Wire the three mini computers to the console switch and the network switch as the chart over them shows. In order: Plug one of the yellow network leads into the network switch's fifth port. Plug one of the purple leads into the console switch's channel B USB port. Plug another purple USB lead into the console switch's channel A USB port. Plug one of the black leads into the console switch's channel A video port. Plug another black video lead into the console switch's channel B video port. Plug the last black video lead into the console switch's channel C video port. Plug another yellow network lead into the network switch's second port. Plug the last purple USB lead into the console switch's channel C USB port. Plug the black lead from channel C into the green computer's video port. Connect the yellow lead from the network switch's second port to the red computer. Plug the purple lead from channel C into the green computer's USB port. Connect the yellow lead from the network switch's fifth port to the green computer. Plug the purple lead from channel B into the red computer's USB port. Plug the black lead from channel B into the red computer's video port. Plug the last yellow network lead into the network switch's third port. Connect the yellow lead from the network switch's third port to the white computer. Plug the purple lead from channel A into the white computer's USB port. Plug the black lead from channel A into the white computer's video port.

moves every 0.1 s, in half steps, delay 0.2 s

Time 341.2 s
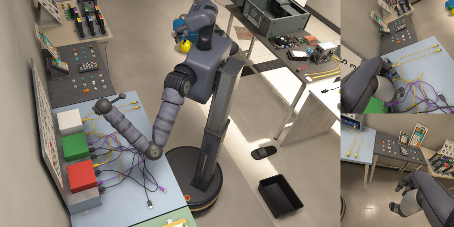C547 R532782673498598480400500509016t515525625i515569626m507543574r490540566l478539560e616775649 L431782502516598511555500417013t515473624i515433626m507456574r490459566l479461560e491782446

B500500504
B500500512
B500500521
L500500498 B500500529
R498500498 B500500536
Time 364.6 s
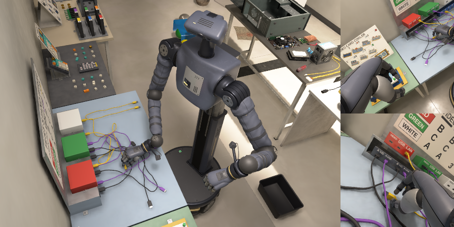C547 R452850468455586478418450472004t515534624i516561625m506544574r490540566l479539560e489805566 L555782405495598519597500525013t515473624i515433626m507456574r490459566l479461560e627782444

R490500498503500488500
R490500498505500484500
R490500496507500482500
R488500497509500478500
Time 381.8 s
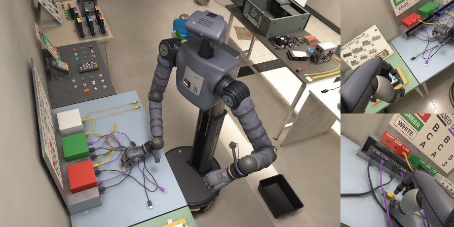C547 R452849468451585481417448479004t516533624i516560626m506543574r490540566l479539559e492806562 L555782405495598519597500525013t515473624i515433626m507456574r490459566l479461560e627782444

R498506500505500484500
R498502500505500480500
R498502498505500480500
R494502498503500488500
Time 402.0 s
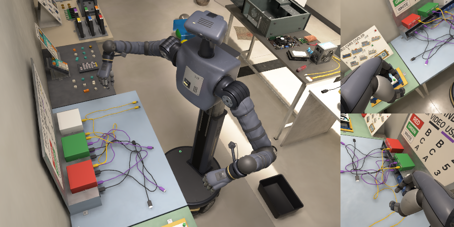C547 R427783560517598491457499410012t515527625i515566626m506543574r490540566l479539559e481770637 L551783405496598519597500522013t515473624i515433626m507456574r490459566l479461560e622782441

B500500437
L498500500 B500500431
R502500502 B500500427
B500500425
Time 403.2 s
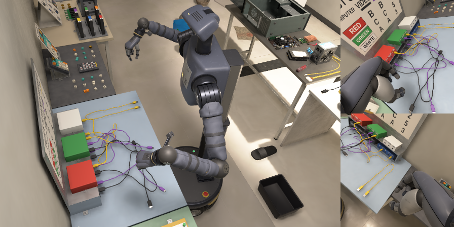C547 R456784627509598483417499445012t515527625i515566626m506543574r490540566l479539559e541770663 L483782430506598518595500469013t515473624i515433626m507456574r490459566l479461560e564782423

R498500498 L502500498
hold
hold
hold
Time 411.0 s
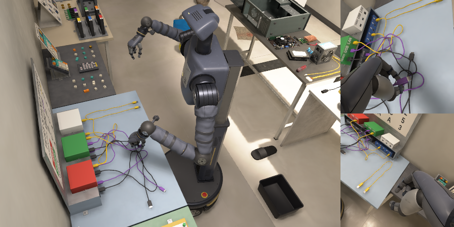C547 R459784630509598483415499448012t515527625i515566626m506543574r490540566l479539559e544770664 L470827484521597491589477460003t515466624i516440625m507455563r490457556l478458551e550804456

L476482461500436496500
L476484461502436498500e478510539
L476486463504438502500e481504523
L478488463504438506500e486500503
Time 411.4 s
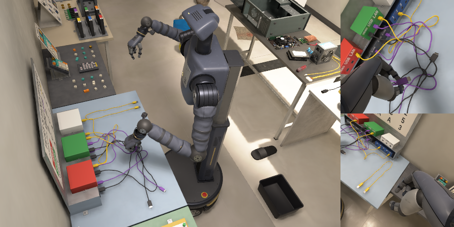C547 R459784630509598483415499448012t515527625i515566626m506543574r490540566l479539559e544770664 L465823476526597502596474506003t515466624i516440625m507455563r490457556l478458551e545806463

L480490461502438508500e488502505
L480490461500438510500e492500498
L480492465501438512500e494498498
L482492465499438516500t503486495i503515494e496498494
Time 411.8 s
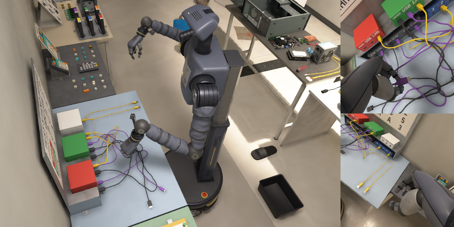C547 R459784630509598483415499448012t515527625i515566626m506543574r490540566l479539559e544770664 L460821468518597515585477548003t515466624i516440625m507455563r490457556l478458551e542806464

L483494467497438516500e494502506
L483494467495438516500e486500507
L481496469493436516500e480500505
L481496469491436514500e473500517
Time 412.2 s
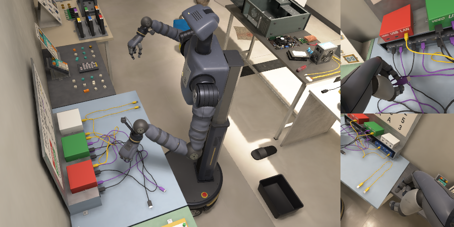C547 R459784630509598483415499448012t515527625i515566626m506543574r490540566l479539559e544770664 L456819462501598519560485578003t516466624i516441625m507455563r490457556l478458551e541806464

L481496469491438512500e465500531
L477496471488440510500e457498536
L475500475490444508500e451496534
L473506481492454504500e449494528
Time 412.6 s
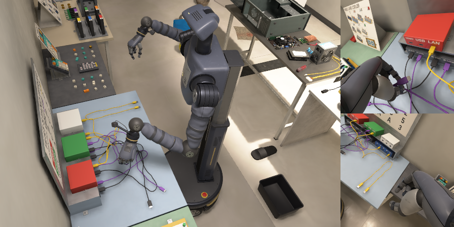C547 R459784630509598483415499448012t515527625i515566626m506543574r490540566l479539559e544770664 L450818454481598507513495599003t516467624i517441625m507455563r490457556l478458551e533806470

L473510485496464502500e453492522
L476510491498474500500
L482506493500482500500
L492502496500490500500
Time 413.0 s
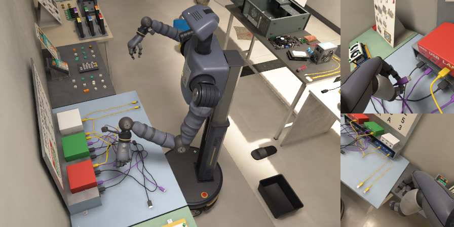C547 R459784630509598483415499448012t515527625i515566626m506543574r490540566l479539559e544770664 L444819450478597496481500598003t517467624i517441625m507455563r490457556l478458551e524804476

hold
L500500500
hold
hold
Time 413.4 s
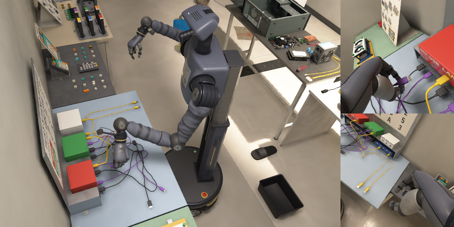C547 R459784630509598483415499448012t515527625i515566626m506543574r490540566l479539559e544770664 L443820449478597494474500597003t517467624i517441625m507455563r490457556l478458551e521804476

hold
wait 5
L484504493498496502500
L465510487496490504500
L451512484496488506500
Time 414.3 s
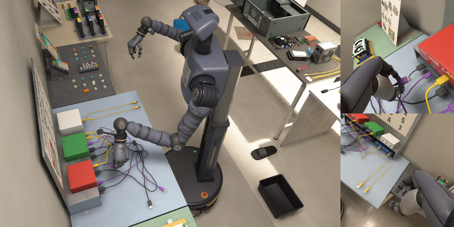C547 R459784630509598483415499448012t515527625i515566626m506543574r490540566l479539559e544770664 L441820448478597493473500596003t517467624i517441625m507455563r490457556l478458551e520803477

L445512482496488506500
L451510484496492504500
L461508488498496502500
L474504489500498502500
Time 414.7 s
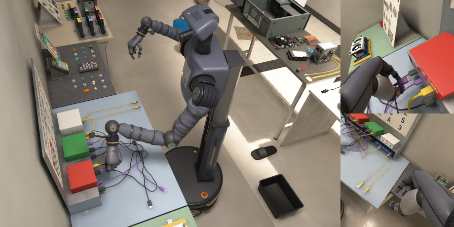C547 R459784630509598483415499448012t515527625i515566626m506543574r490540566l479539559e544770664 L430823445475596489466502594003t517467624i517441625m507455563r490457556l478458551e511800478

L484500493
L494500496
L498500498
hold
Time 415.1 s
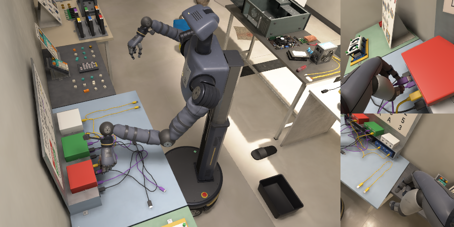C547 R459784630509598483415499448012t515527625i515566626m506543574r490540566l479539559e544770664 L426824443475596489465502594003t517467624i517441625m507455563r490457556l478458551e508798477

hold
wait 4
L498500500
L496500500
L494498498
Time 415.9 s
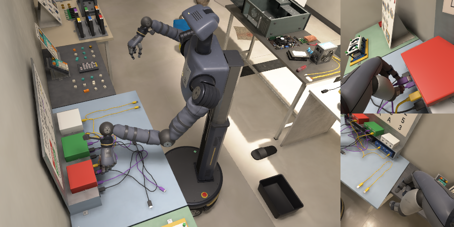C547 R459784630509598483415499448012t515527625i515566626m506543574r490540566l479539559e544770664 L426824443474596489465502594003t517467624i517441625m507455563r490457556l478458551e508798477

L494498498
L494500496
L494502496
L494500496
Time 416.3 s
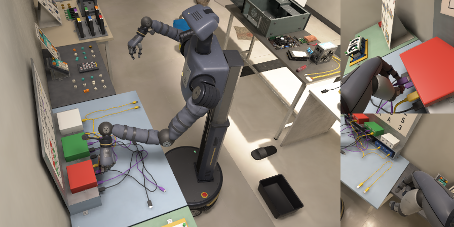C547 R459784630509598483415499448012t515527625i515566626m506543574r490540566l479539559e544770664 L425823443475596489465502594003t516467624i517441625m507455563r490457556l478458551e507797477

L492498496
hold
hold
hold
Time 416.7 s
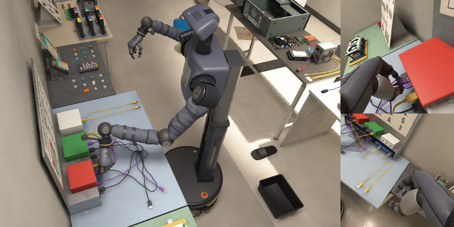C547 R459784630509598483415499448012t515527625i515566626m506543574r490540566l479539559e544770664 L424823443475596489465502594003t515466624i516441625m507455563r490457556l478458551e506796477

L494500500
hold
L494500500498500502500t504477491i504523490l500500501
L494500500494498504500t505470487i505529486
L494500500494498504500t505470486i506530485
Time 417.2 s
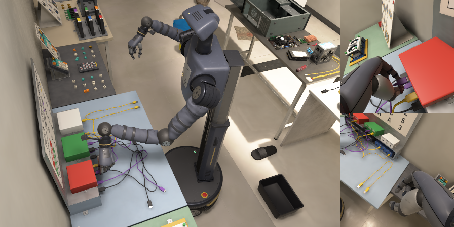C547 R459784630509598483415499448012t515527625i515566626m506543574r490540566l479539559e544770664 L424824443475596489464502593003t515466624i516441625m507455563r490457556l478458551e506796477

L494500500494498506500l501500500
L492500500494498506500
L490500500
L486500501498500502500
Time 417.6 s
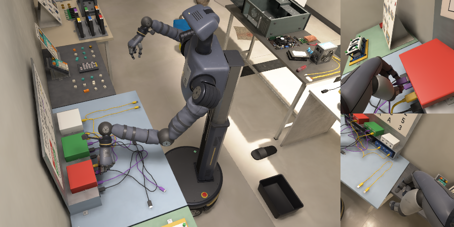C547 R459784630509598483415499448012t515527625i515566626m506543574r490540566l479539559e544770664 L424824443472595484463504593002t515465623i516440625m507455563r490457556l478458551e507797478

L484500499
L482498499
L480498499i507532484
L476498499
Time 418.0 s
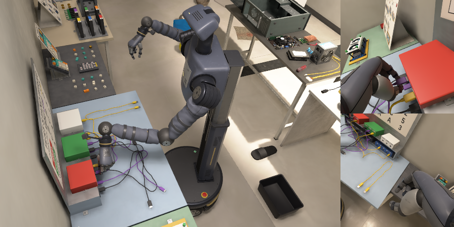C547 R459783630509598483415499448012t515527625i515566626m506543574r490540566l479539559e544770664 L423824443471594483462505592001t514464623i516440625m507455563r490457556l478458551e506796478

R496502500 L474498499t508473487i507532484
hold
L484498501
Lt506472487
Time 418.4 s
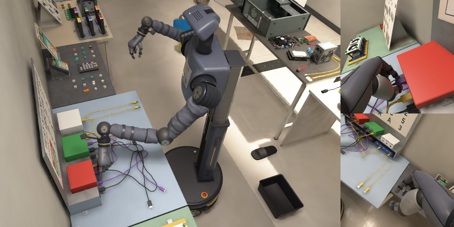C547 R459783630509598483415498447012t515527625i515566626m506543574r490540566l479539559e544770664 L421824443472594483461505592001t513463623i515439625m507455563r490457556l478458551e504795478

hold
hold
L490498500500500502500t504486495i503518494
L496498500t501500500i500501500
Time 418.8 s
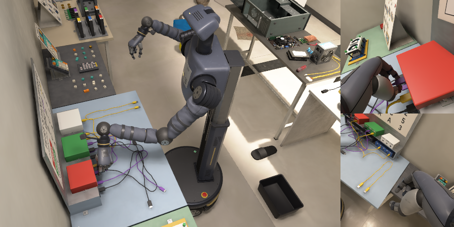C547 R460783630509598483415499448012t515527625i515566626m506543574r490540566l479539559e544770664 L421824443472594483461505592001t511463622i515438626m507455563r490457556l478458551e504795478

L498500502498500500500t501502500i500499500
L500500500t501503500i500498499
R498500498 Lt501504500i500498499
Lt501509501i500494500m500500502r500501502l500501501
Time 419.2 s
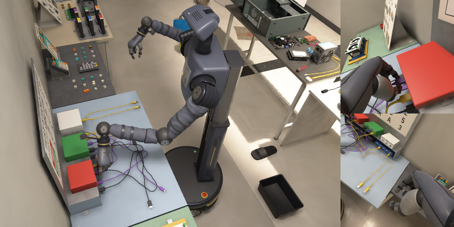C547 R459784630509598483415499448012t515527625i515566626m506543574r490540566l479539559e544770664 L421824443471594482461506592004t511464623i515435626m507455563r490457556l478458551e504796478

L504492502t502510501i500493500m500499504r500503503l500500503
L508484504500502500500t502508501i500496500m499500506r500502506l500501503e508504492
L518476507500510500500m499500506r500501504l501503504
L530472511500518500500t501503501m500501505r500500503l501502505
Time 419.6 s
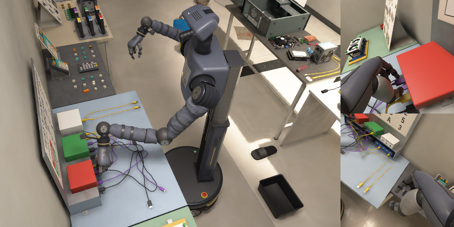C547 R459784630509598483415499448012t515527625i515566626m506543574r490540566l479539559e544770664 L421823443471594482461506592014t513472623i515430626m507455565r490459558l478459552e505796478

L543470516500530500500r500500502l500500503
L549472524500542498500m500500502r500500502l500500503
L554478542502552494500m500500502r500500502
L553484560502558492500r500500502e577522477
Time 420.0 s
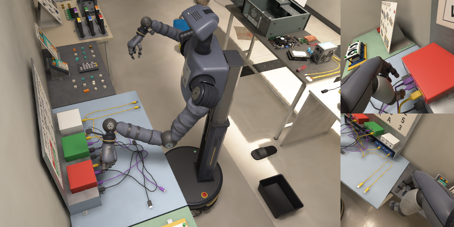C547 R459784630509598483415499448012t515527625i515566626m506543574r490540566l479539559e544770664 L429817446469594487478506597020t514477624i515429626m507456571r490460563l478460558e517802474

L549494574502560490500r500500502e571518477
L548502582501560488500m500501501e563512483
L546510586499560486500e557508480
L546516586497560486500m500501501e551502466
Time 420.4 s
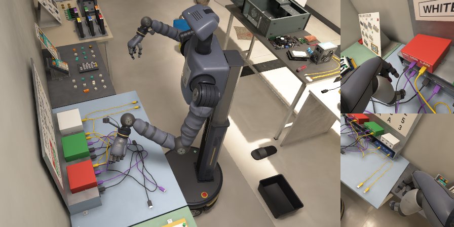C547 R459784630509598483415499448012t515527625i515566626m506543574r490540566l479539559e544770664 L440814460472596501521505598020t514477624i515429626m507456573r490460565l479461559e532806470

L546530588497560488500e551500466
L546540586495560488500
L546550588493560488500
L544558586493560488500
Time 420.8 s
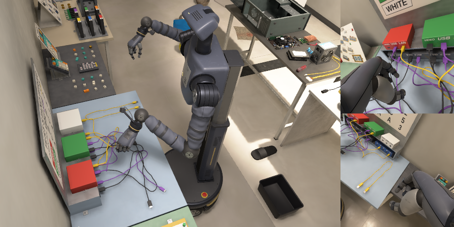C547 R459784630509598483415499448012t515527625i515566626m506543574r490540566l479539559e544770664 L450818477482598508558504582019t514477624i515429626m507457574r490460566l479461559e540806465

L539566578494554490500
L535570567496546494500
L524568545498532496500e519496483
L513564523498516498500e511496488
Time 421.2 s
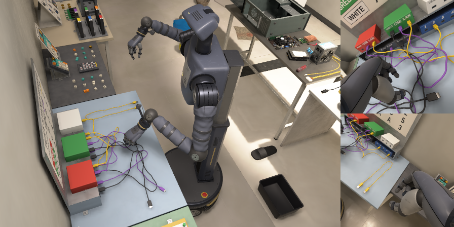C547 R459784630509598483415499448012t515527625i515566626m506543574r490540566l479539559e544770664 L461832497495600507589501546019t514477624i515429625m507457574r490460566l479461559e551805460

L504552508500506500500
L500536502500502500500
L500518500
hold
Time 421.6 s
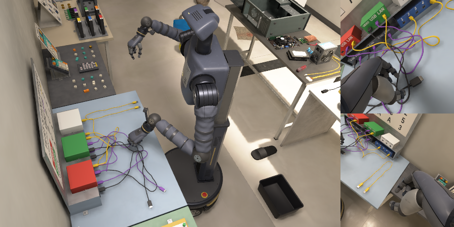C547 R459784630509598483415499448012t515527625i515566626m506543574r490540566l479539559e544770664 L464843502497600506594501535019t514477624i515429625m507457574r490460566l479461559e553805458

hold
hold
L496490504t501499500i500501500
L494480510
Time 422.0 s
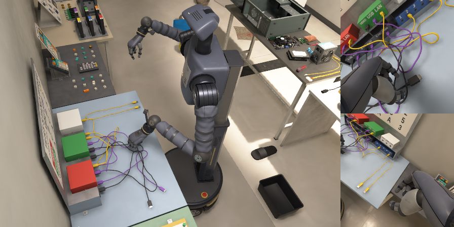C547 R459784630509598483415499448012t515527625i515566626m506543574r490540566l479539559e544770664 L464846502497600506594501535019t514477624i515429625m507457574r490460566l479461559e553805459

L491484522502498500500
L489496532502496500500
L489512534
L491524528500498498500
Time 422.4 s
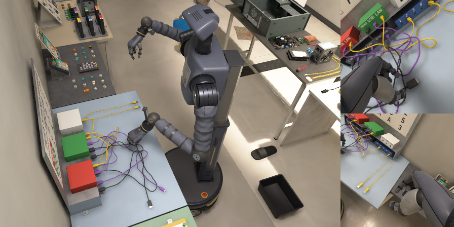C547 R459784630509598483415499448012t515527625i515566626m506543574r490540566l479539559e544770664 L462843507497600507593500536018t515476624i515430626m507457574r490460566l479461559e551806463

L495532514
L498534504
L504526494
L506516490
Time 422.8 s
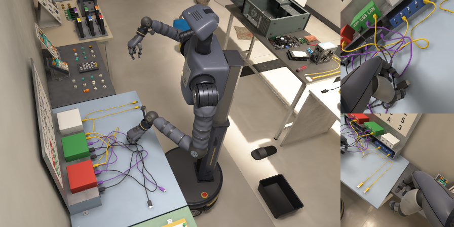C547 R459784630509598483415499448012t515527625i515566626m506543574r490540566l479539559e544770664 L461849510498600507593499537018t515476624i515430626m507457574r490460566l479461559e549807467

L505510488
L503504488
L504502492
hold
